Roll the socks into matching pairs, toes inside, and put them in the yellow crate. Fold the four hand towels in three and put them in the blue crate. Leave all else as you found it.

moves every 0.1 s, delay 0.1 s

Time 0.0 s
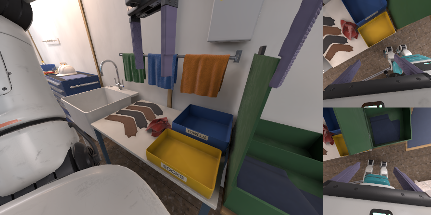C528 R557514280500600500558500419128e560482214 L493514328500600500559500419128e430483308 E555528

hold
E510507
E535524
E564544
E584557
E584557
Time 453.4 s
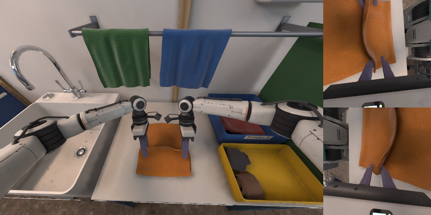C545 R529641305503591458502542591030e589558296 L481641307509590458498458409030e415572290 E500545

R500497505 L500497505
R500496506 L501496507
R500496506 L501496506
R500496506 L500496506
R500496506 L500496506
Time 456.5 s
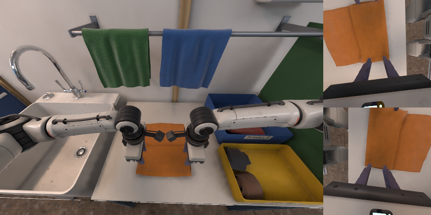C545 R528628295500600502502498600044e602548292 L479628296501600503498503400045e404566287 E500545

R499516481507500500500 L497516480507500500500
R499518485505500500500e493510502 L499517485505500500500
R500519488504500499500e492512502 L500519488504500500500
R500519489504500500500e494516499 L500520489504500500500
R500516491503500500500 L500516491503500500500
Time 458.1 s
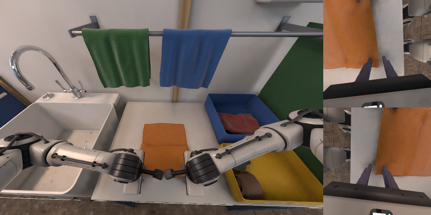C545 R528645284501599517502483599040e598560291 L478645285500598517498517402040e403576281 E500545

hold
R501500502500500500496 L500500501500500500496
L500500502
R500500501500500500496 L500500502500500500496
R500500502 L500500502
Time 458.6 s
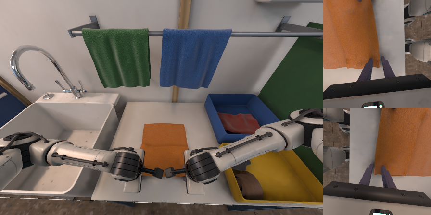C545 R528645285501599517502483599028e598560291 L478645286500598518498518402028e403576281 E500545

R500500502500500500496 L500500502500500500496
R500500502
R500500501500500500496 L500500501500500500496
R500500501 L500500502
R500500501500500500496 L500500502500500500496
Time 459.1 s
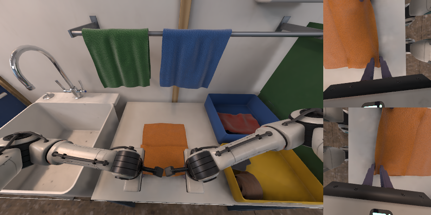C545 R528644286501599517502483598020e598560291 L478644286500598517498517402021e403576281 E500545

R500500502 L500500502
R500500502500500500496 L500500502500500500496
R500500502
R500500502500500500497 L500500502500500500496
R500500502
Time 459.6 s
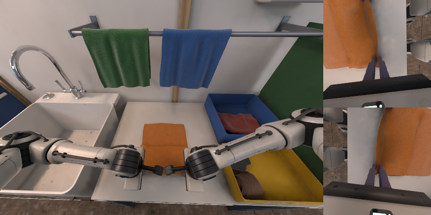C545 R528644287501599517502483599010e599559291 L478644287500598517498517402009e403575282 E500545

R500500502500500500497 L500501502500500500497
L500501502
R500500502
L500500502
R500501502500500500497 L500500502500500500497
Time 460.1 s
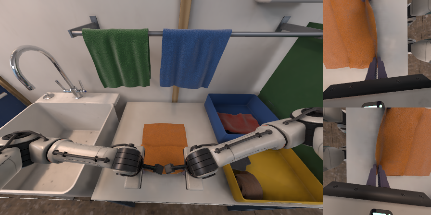C545 R528644287501599517502483599008e599559291 L478644288500598517498517402005e403575282 E500545

L500501502
R501500501 L500501502
R501500501 L499501501500500500505
hold
R500501501500500500505 L500501500
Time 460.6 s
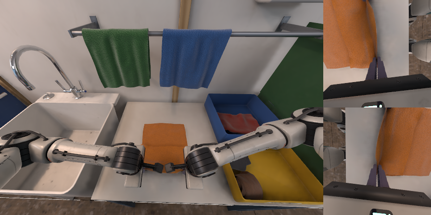C545 R528644288500599517502483599006e599559291 L478644289501598518498518402004e403575282 E500545

hold
hold
hold
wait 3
R500494502 L500494502
R500487503 L500487504
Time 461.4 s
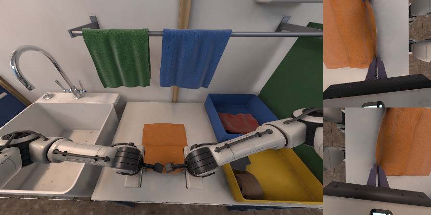C545 R528644288500599517502483599006e599559291 L478644289501598518498518402005e403575282 E500545

R500485504 L500485504
R501485504 L500485504
R501485504 L500485504e500490506
R500485505 L500485505
R500484509 L500484509
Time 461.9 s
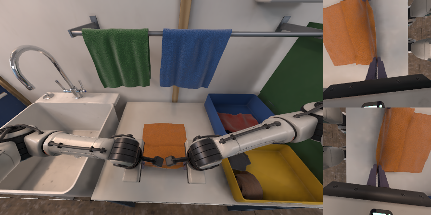C545 R528635290500599517502483599006e600554292 L478635291501598517498518402005e403571284 E500545

R500482513 L500482513
R501482515e502484501 L500482514499500500500
R501481515499500500500e502482501 L500482515
R500481515e503487500 L500482515
R500482516e501489500 L501482515499500501500
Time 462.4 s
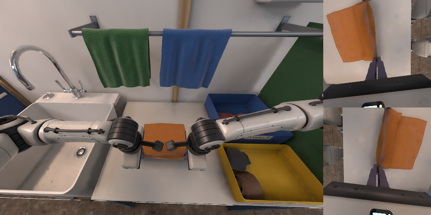C545 R528625298500599516502484599006e602546292 L478625298501599516498516401005e403565287 E500545

R501486519499500499500 L501486518498500501500
R501490522498500500500 L501490522498500500500
R501492523498500500500 L500492523498500500500
R501492523498500500500 L500492523498500500500
R501492523498500500500 L501492523
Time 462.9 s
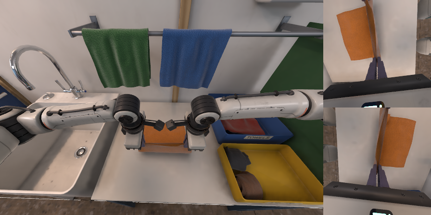C545 R528618309501599513502487599006e602542292 L478619310500599512498512401005e404560290 E500545

R501493524498500500500 L501493523499500500500
R501498524 L501498523498500500500
R501503524499500500504 L500503524498500500500
R500506524498500500500 L500505524498500500500
R501506524498500500500 L501506524498500500500
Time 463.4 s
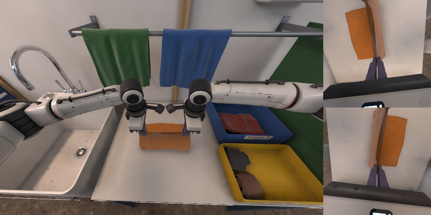C545 R529617323501600508502492600006e600541294 L479617323500600508498508400005e407558292 E500545

R501506525498500500500 L501506524
R501506524e490501505 L501506523499500500500
R501510520499500500500e490502505 L500510521498500500500
R501514517499500500500e491506504 L500514517
R501516517499500500500e492508503 L500516516499500501500
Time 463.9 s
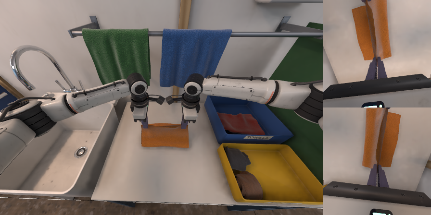C545 R529622335501600504502496600005e594542296 L479622335501600504498504400005e413558295 E500545

R501515516 L500516516
R501516516499500500500 L500517515499500500500
R501516516 L500515515
R501516512499500500504 L500515512499500500500
R501515509 L500515508
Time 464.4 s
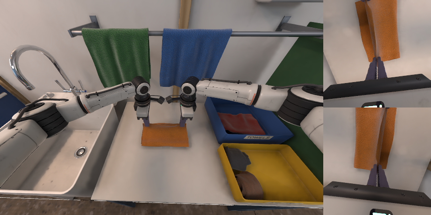C545 R529631344500600502502498600005e589547298 L479631344500600502498502400005e419561296 E500545

R500514508 L500515507
R500514508500500500500 L500515508500500500500
R501515507 L500515508499500500500
R500514507499500500500 L500514506
R500508505 L499508503
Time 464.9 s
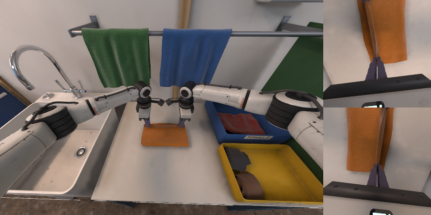C545 R529639348500600500502500600005e584552299 L479639348500600500498500400005e424564296 E500545

hold
hold
L500500500
R501500500500500500523 L500500501500500500524
R500500502501500500500 L500500503
R500500505 L500499504501500500500
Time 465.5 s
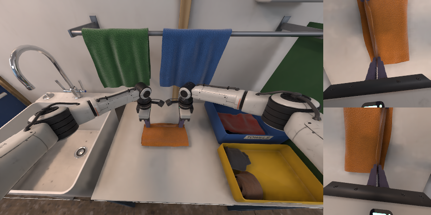C545 R529640349500600500503500600005e582554299 L479640349500600501498501400005e425565296 E500545

R501500505501500500500 L500499505
R501499505502500500500 L500500506501500500500
R500499505 L501499505502500500500
R500499505501500500500 L501499505
R499499504501500500500 L500500504501500500500
